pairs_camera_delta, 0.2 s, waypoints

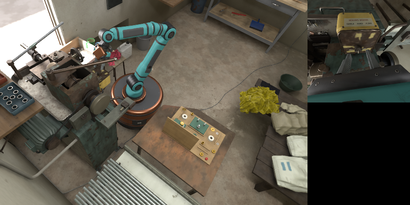R -397 -257 1323, -32 89 33, 92 38 -12, 44. Base. Camera 2077, 13 -56 -82

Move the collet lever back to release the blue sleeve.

position x=+24 y=-38 z=-41 rotation rx=-2.4 ry=+2.5 rz=+5.9 | base forward=+0 left=+0 turn_left=+0.0
